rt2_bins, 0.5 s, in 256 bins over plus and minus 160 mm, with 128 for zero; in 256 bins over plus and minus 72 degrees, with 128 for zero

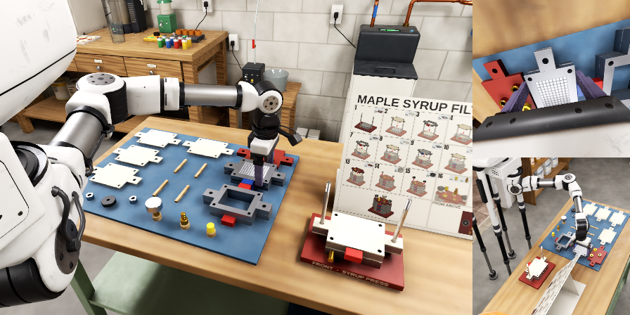R 794 -118 40, 1 0 -100, -100 0 -1, 90. Base. Camera 130 -317 567, 76 32 -57, 37 -93 -3

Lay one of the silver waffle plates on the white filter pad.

0 113 101 201 128 128 128 74 128 128 128
